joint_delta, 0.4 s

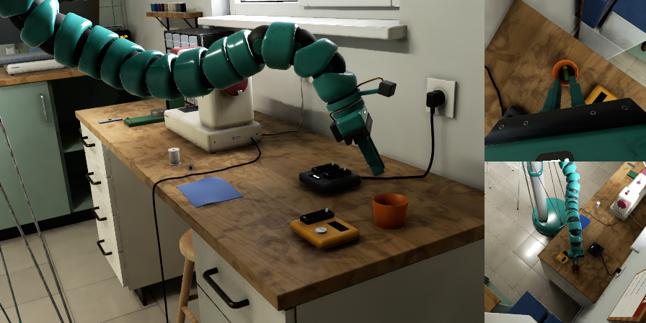R joints 59 20 22 11 22 -29 -3, 143 -918 119, 2 -43 -90, -100 -5 1, 17. Torso joints 680. Camera -861 -998 464, 90 32 -31, 31 -95 -7

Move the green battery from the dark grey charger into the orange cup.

R500502500501502497500500
